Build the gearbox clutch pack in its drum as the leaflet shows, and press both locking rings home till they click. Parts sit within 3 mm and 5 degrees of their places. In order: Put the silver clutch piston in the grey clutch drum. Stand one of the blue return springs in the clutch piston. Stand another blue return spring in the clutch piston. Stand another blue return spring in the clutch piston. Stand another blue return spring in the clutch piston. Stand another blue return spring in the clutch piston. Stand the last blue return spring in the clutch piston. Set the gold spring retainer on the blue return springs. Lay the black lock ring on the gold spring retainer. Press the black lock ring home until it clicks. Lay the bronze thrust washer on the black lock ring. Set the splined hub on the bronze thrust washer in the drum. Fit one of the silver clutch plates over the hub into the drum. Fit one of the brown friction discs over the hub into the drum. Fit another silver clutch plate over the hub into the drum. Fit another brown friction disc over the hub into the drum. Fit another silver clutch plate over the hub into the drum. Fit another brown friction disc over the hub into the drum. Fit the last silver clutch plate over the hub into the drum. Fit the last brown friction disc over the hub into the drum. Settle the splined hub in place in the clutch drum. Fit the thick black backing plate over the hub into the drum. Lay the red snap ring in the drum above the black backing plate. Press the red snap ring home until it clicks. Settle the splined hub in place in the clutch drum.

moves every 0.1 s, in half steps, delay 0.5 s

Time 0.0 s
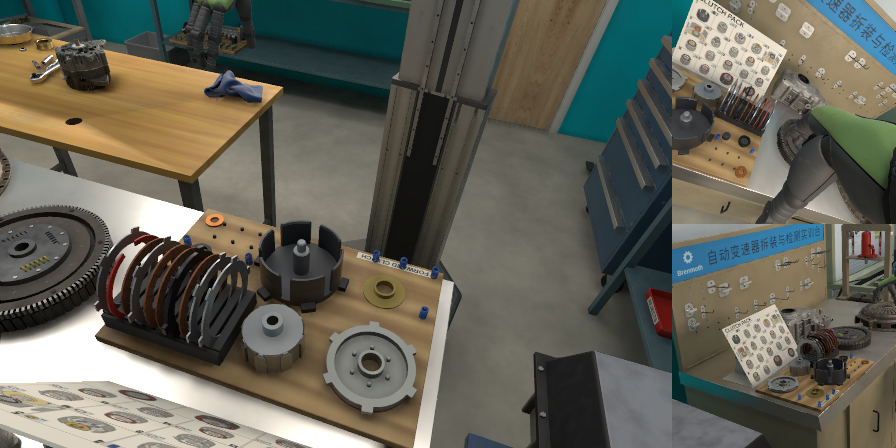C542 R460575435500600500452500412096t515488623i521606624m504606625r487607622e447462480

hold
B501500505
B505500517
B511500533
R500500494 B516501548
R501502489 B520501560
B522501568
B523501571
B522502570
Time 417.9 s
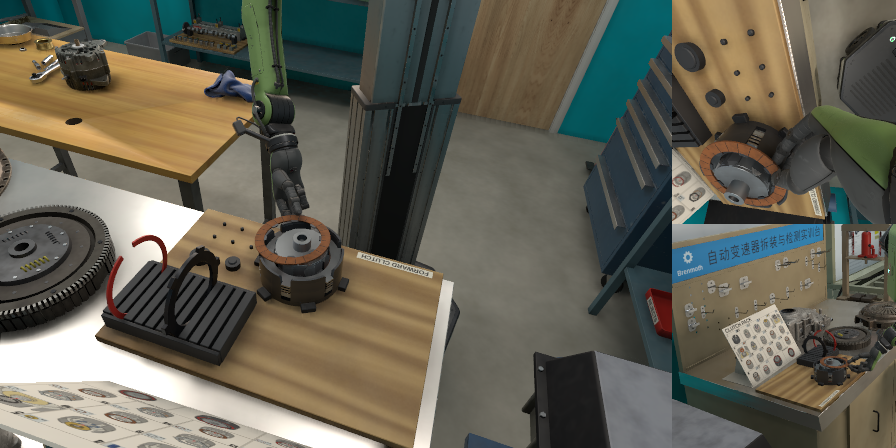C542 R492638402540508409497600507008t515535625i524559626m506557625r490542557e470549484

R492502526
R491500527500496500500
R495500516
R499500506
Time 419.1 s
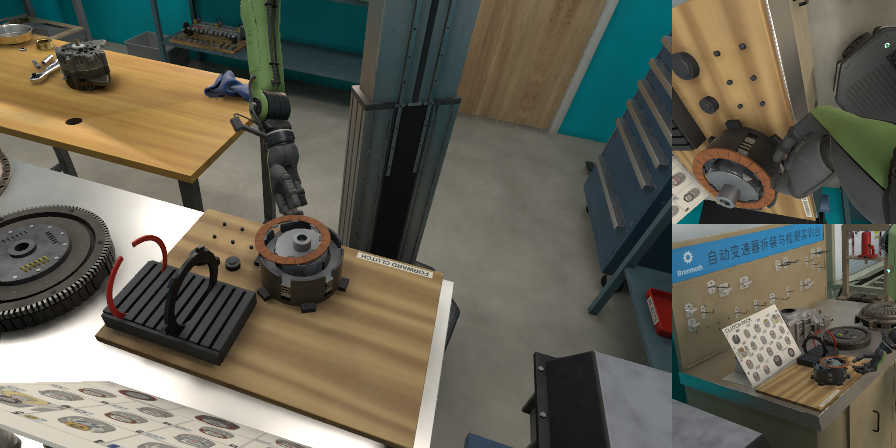C542 R490638407542507410497600507014t515532625i524562626m506561625r490540566e470547486

R420496560486500498500
R425496560486504501500
R439496552488504501500
R455494537491504502500
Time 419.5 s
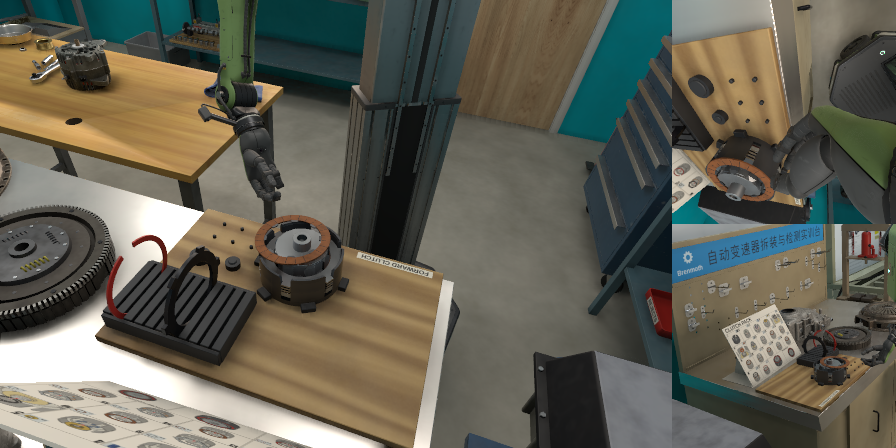C542 R476633416552500415505600502014t515532625i524562626m506561625r490540566e463541483

R476496521
hold
hold
hold
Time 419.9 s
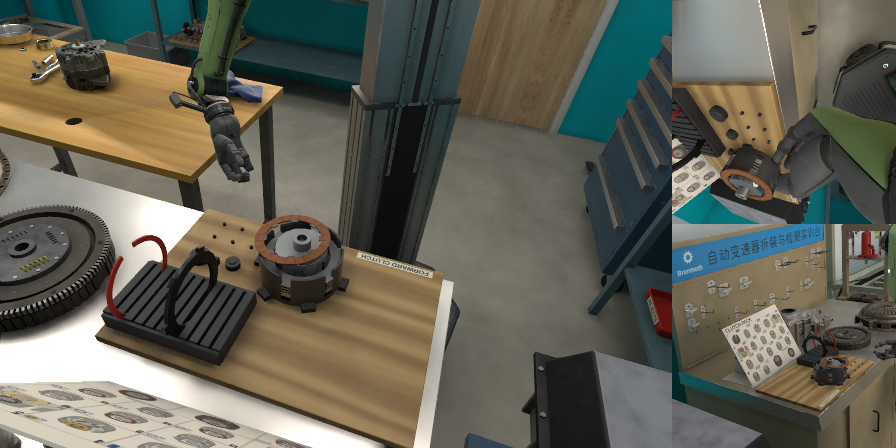C542 R459632429552491415506600493014t515532625i524562626m506561625r490540566e465544481

hold
Rt499496501i499506502m500497498
Rt499482502i498521503m499486486
Rt500467501i496534501m499482468
Rt501462497i493535496m500488459
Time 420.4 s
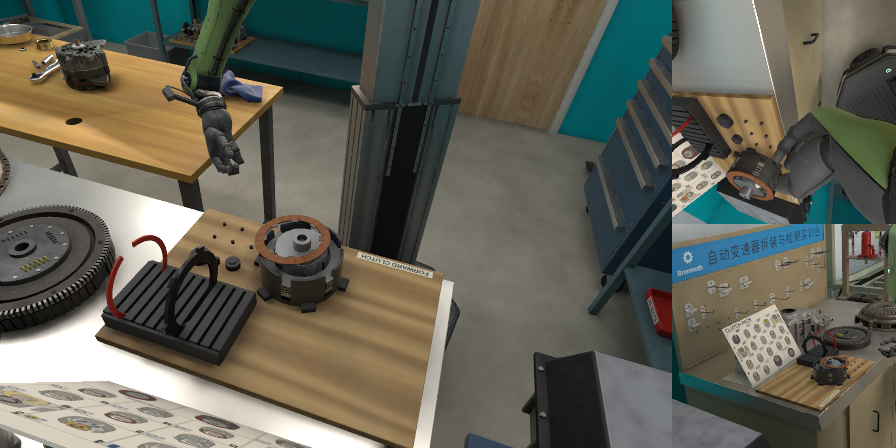C542 R455631433551489415505599490014t515532625i524562626m506561625r490540566e467548480

Rt501472496i494523495m501497467
Ri495511496m501501482
Rm500500492
hold
B500500501
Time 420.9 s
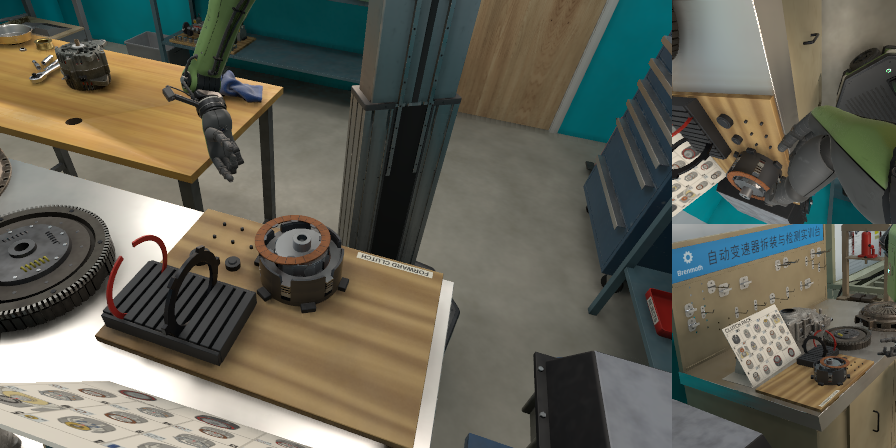C542 R455631433551489415505599490043t515508627i522589628m505544601r490540566e467548480

B500500510
B500500526
R500500497 B500500544
B500500558
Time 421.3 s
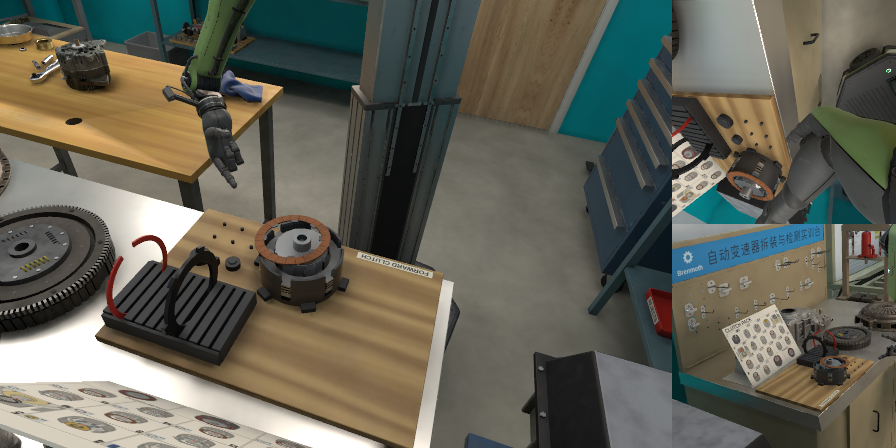C542 R455631433551489415505599490070t515488623i515601625m506544575r490540566e467548480

R502500496 B500500565
B500500565
R502498499 B500500558
B500500546
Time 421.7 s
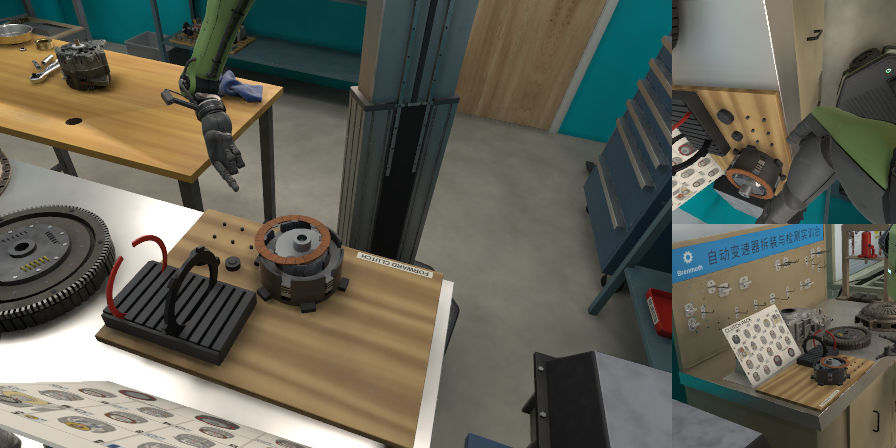C542 R457631428555489417506599491070t515488623i515601625m506544574r490540566e467548477

R499500503 B500500530
hold
R497500503
R499500503
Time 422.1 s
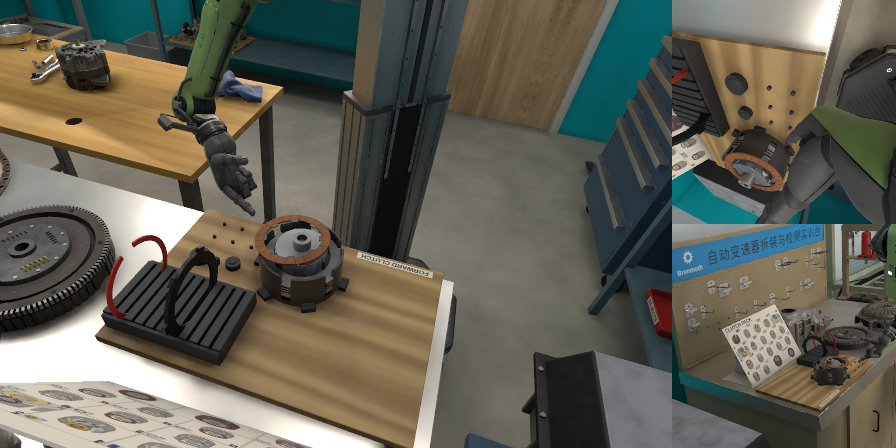C542 R469631408570489429507599492070t515488623i515601625m506544574r490540566e468548459

hold
hold
hold
hold
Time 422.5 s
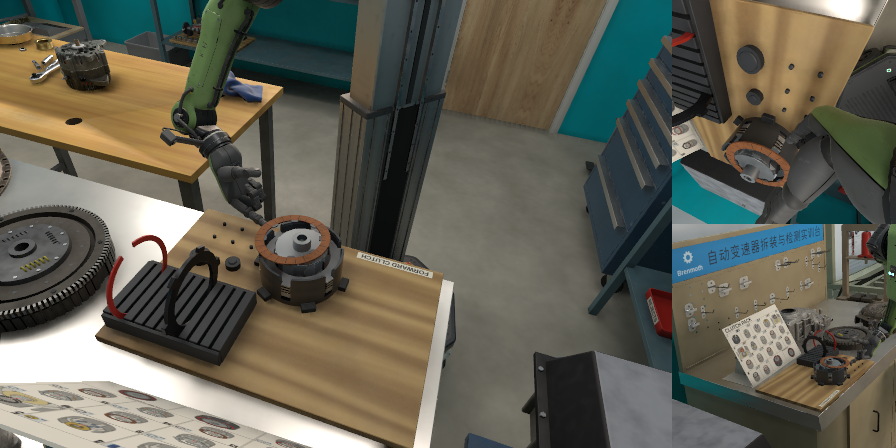C542 R474631402575489434508599492070t515488623i515601625m506544574r490540566e471548450

hold
hold
hold
hold
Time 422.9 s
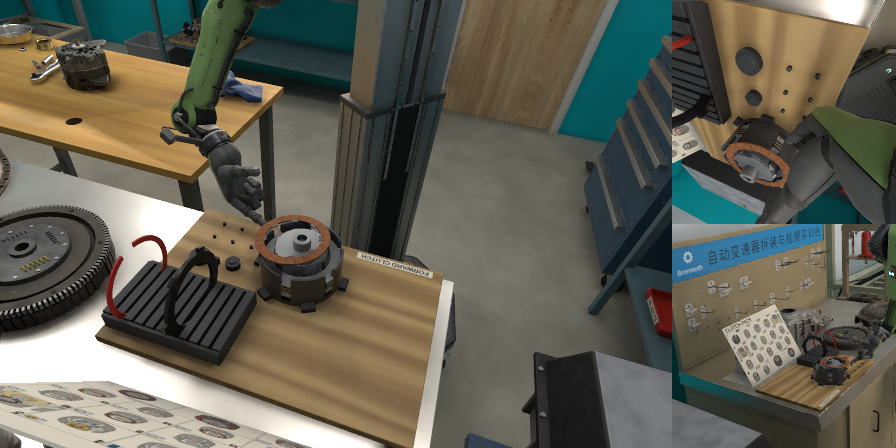C542 R474631402574489434508599492070t515488623i515601625m506544574r490540566e471548451

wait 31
R501508497501502504500t500509501i500497500
R502516495503504508500t500516501i500489500
R504520494503504508500t500515501
R504520494505504507500t500513500
R507520491505504507500t500513500i500492499
R510520488502504506500t500514500i500488500
R515514484501504504500t500512500i500487500
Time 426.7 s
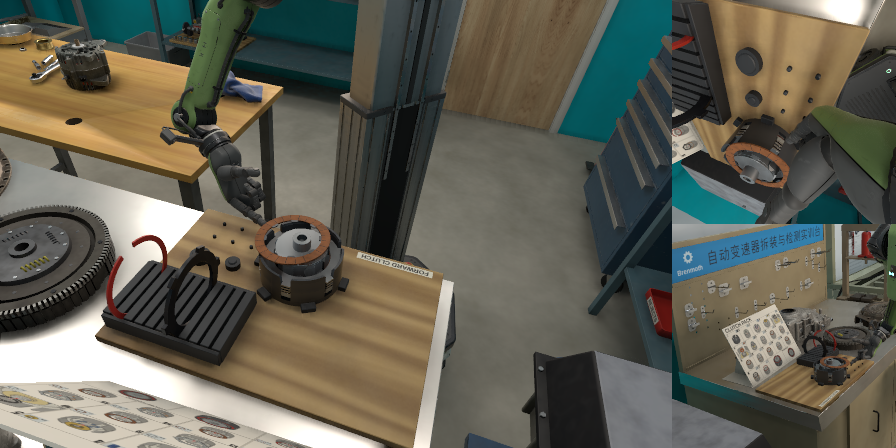C542 R474631402574490434507599493067t515490623i515600626m506544574r490540566e471548451

R518508480t500510500i500488500
R520502480500500500500t500508500i500488500
R518500480t500508500i500489500
R510500488t500501500i500497500
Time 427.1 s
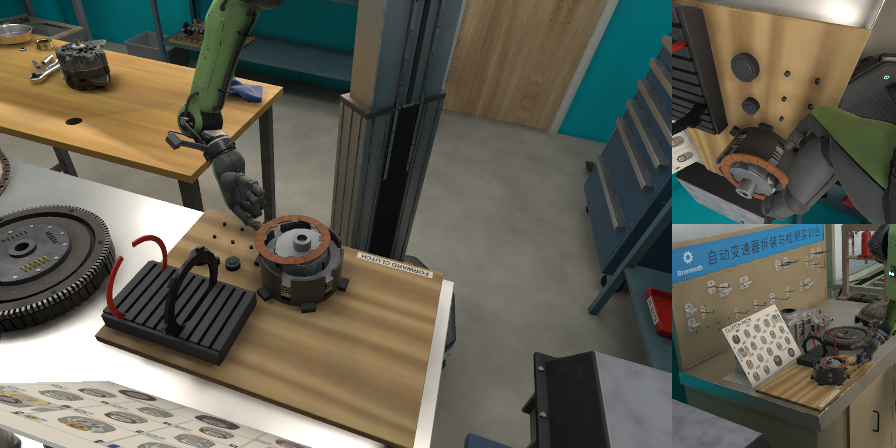C542 R475636400572496431501600495039t515511624i515586625m506544574r490540566e472549451

Rt501509498i501490498m500500498r500501498
Rt500501500i500499500m500500501r500500501
Rt500506499i500493499m501500500r500500499
Rt499500501i499500501m500500502r500500501
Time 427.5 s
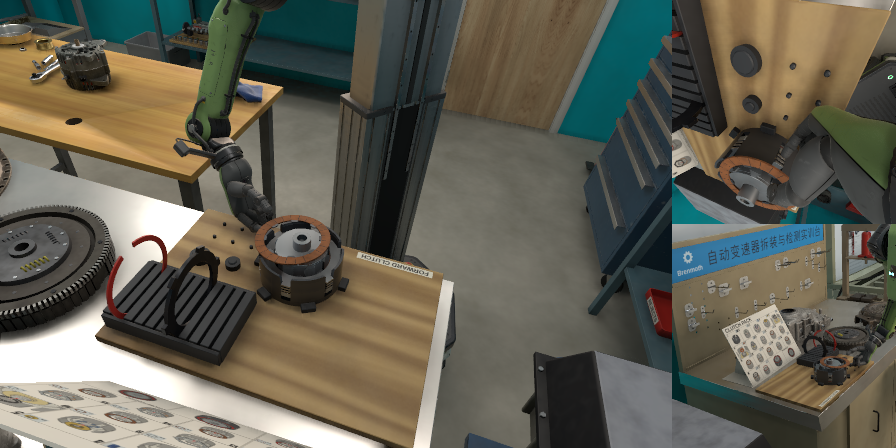C542 R478638396572497430500600496021t515522624i515572625m506543574r490540566e472549451

Rt499503500i499497500
Rt500502501i500497501r500500501
Rt500504500i501495500
Rt500504500i501495500
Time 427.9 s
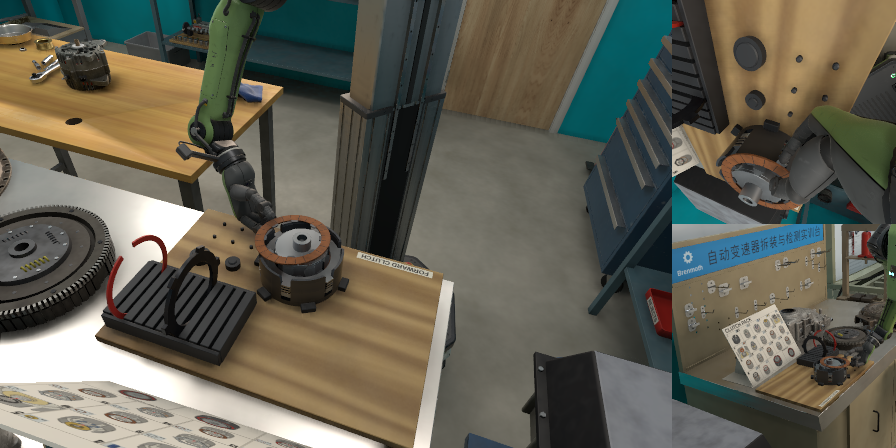C542 R479638395572497430500600496009t516529624i516563625m506543573r490540565e471549450

Rt500505500i501494500
Rt500504500i500495500
Rt500504500i500495500
Rt500505500i500496499
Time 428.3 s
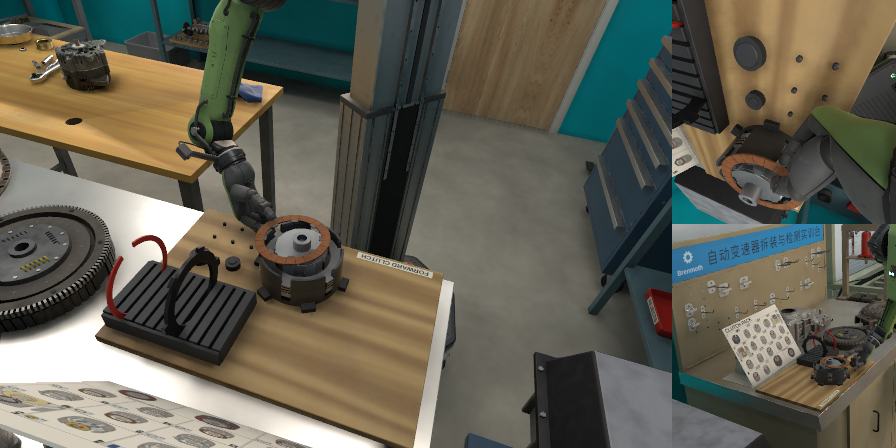C542 R479638395572497430500600496006t515531624i515561625m506543575r490540566e471549450

hold
Rt500502499i501496499
Rt500506497i501491497m500500498r500500499
Rt501510496i503486495m500500497r500500497
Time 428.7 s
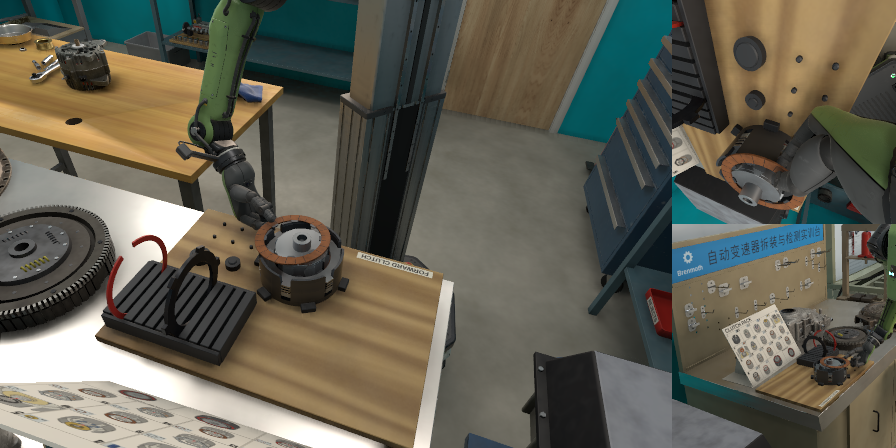C542 R479638395572497430500600496000t515536624i516555626m506543575r490540566e471549450

hold
Ri502489496m500500497r500500497
Rm501500497r500500497
Rm501500497
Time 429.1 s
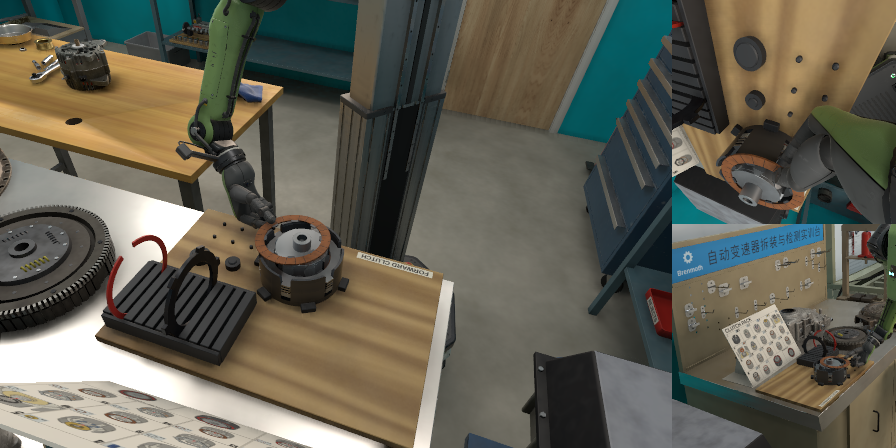C542 R479638395572497430500600496000t515538625i516553626m506543575r490540566e471549450

Rm500500497r500500497
hold
R502498499m500500497r500501497
R506488493501498497500
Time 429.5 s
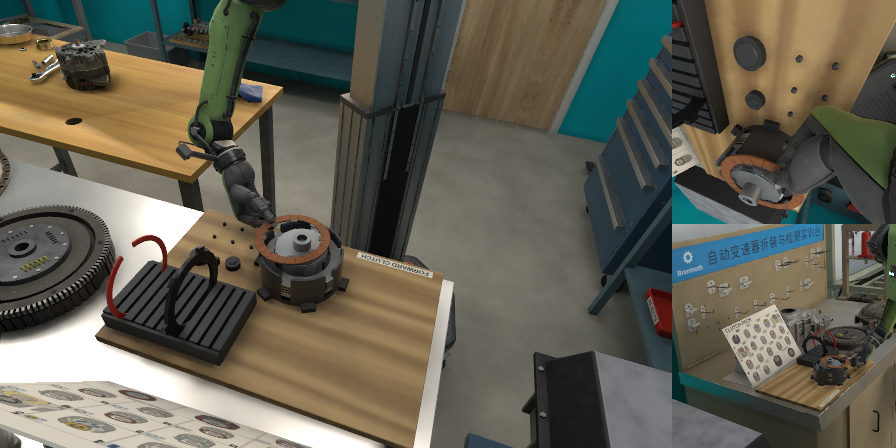C542 R479638395572497430500600496000t516538624i518551626m506543571r490540563e471549450

R510480486504496492500i501490496m500500497r500501498
R513474483505496490500
R515474484506496487500t501511496m500501498r500501499
R517476481505498485500
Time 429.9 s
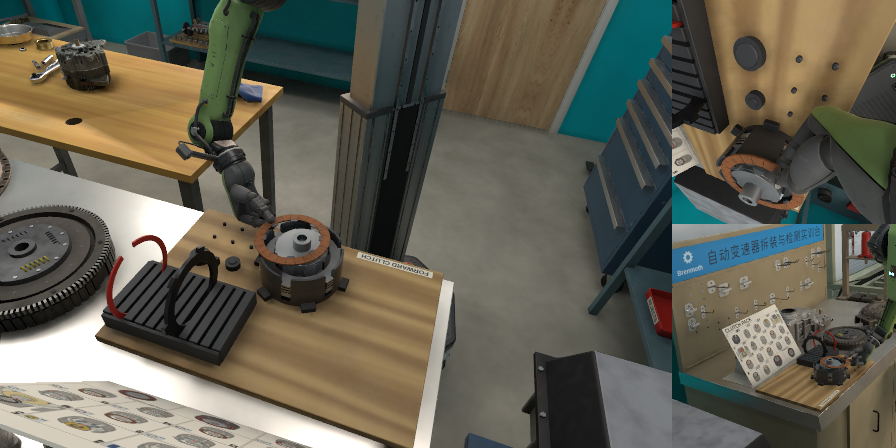C542 R479638395572497430500600496000t516538624i517551626m506543567r490540559e471549450

R519480482507500485500
R513486489
hold
hold
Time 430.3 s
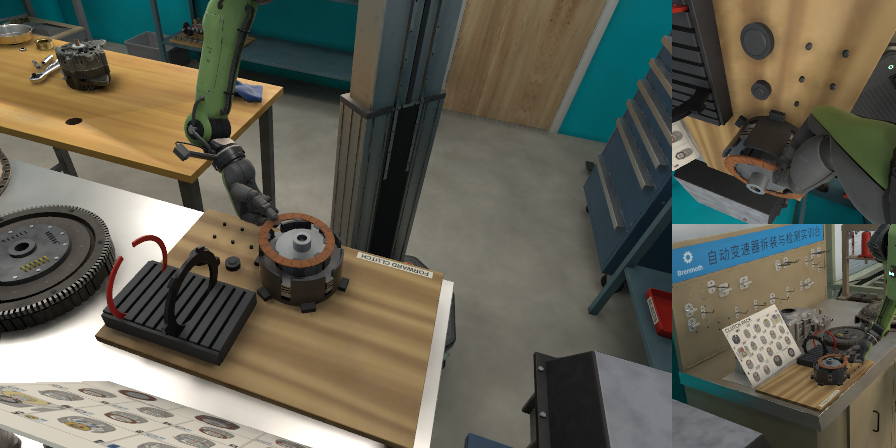C542 R482634392573495432506600499000t515538624i517551625m506544564r490542557e469546449

hold
R501504502502504495500
R501508504504508494500
R501512504503508497500
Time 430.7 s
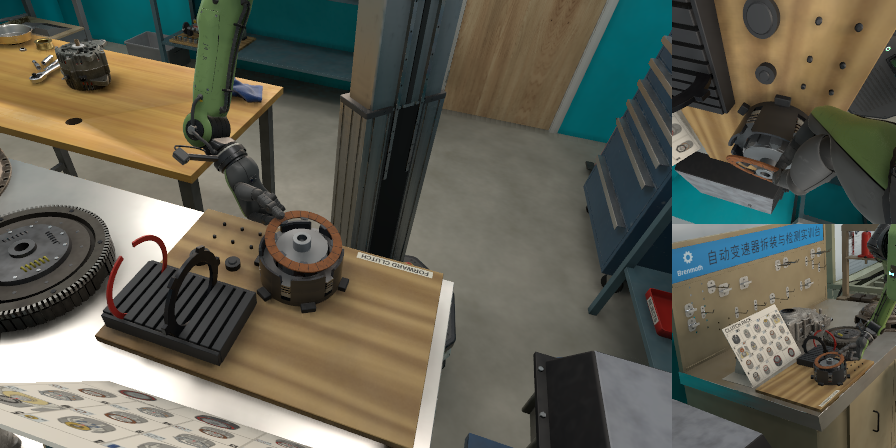C542 R484630389573492432514599503000t515537624i517551625m506544563r490542556e467543447

R499512504501506497500
R499508504499504498500
R498506505
R498504505497502499500
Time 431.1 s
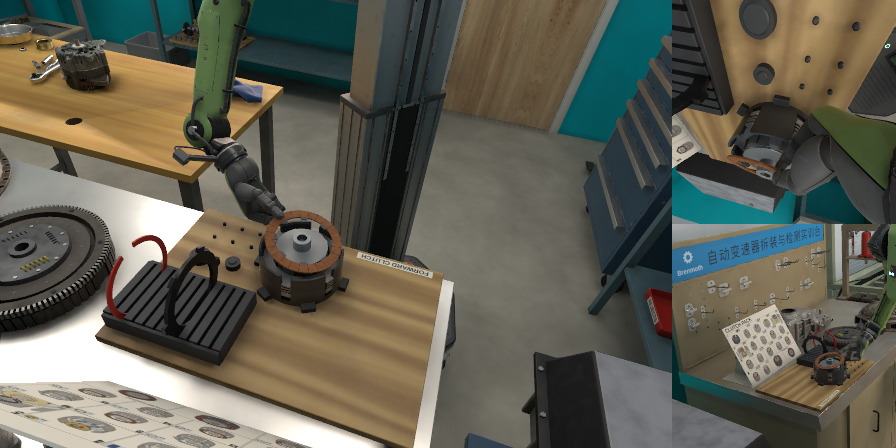C542 R484631389571491430516599503000t515537624i517551625m506544563r490542556e467544447

R496502506
R496500506
Rt503512496m500501499r500501499
hold
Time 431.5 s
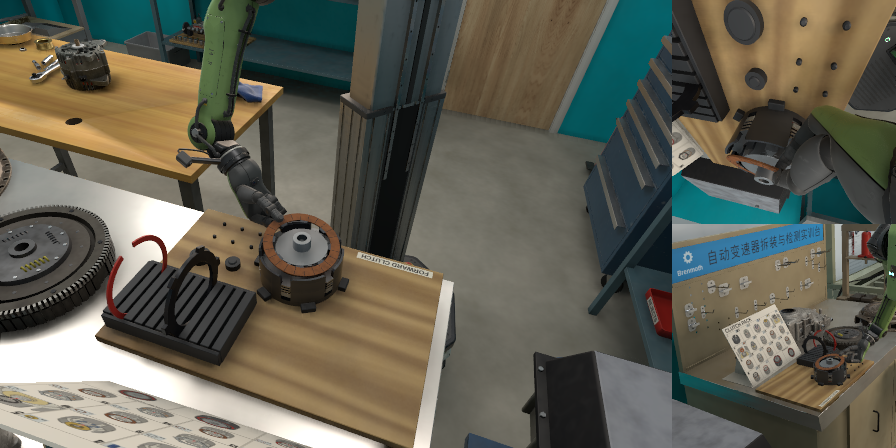C542 R484633390568491428517598503000t515537624i517551625m506544563r490542556e469546448

hold
R496504506497502499500
R496510508494504496500
R497512510492506496500
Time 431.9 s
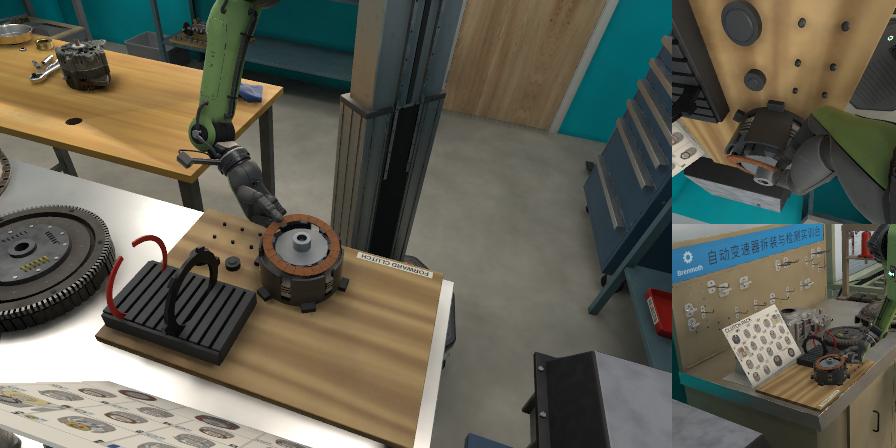C542 R484633390568489427518598502000t515538624i517551625m506545563r490542556e470547449

R500512511492506496500
R499510509494506496500
R499510509494506496500
R499510509497506497500
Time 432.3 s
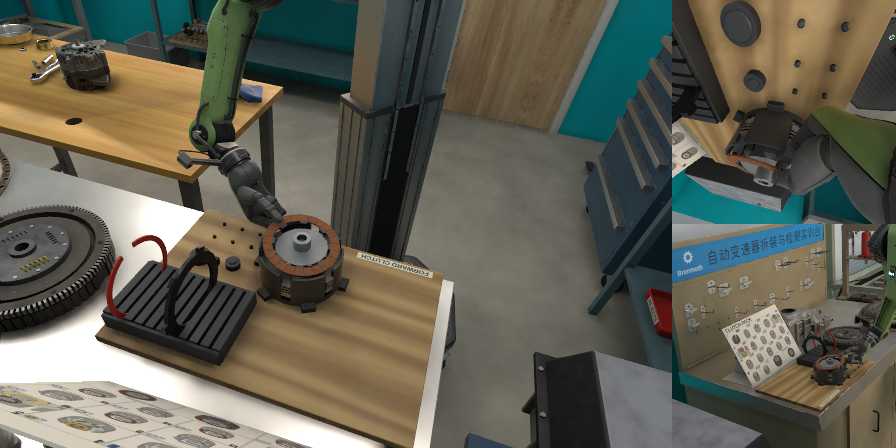C542 R484634390567488427519598501000t515538624i517552626m506545563r490543555e470548449

R499510509497504499500
R498508507500504500500
R496510508503504501500
R496512506503504503500i501493497
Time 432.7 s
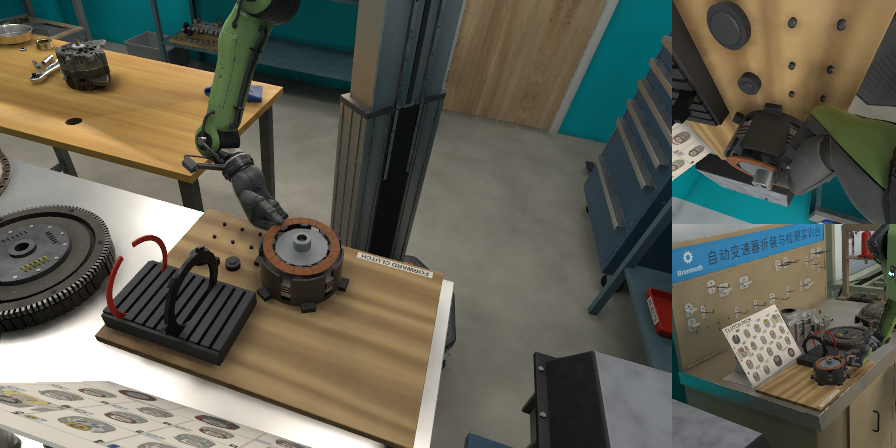C542 R484636391564482425522597495000t516538624i517552626m506545563r490543555e475554449

R496512506503502503500
R496510506503502503500i500497499
hold
hold
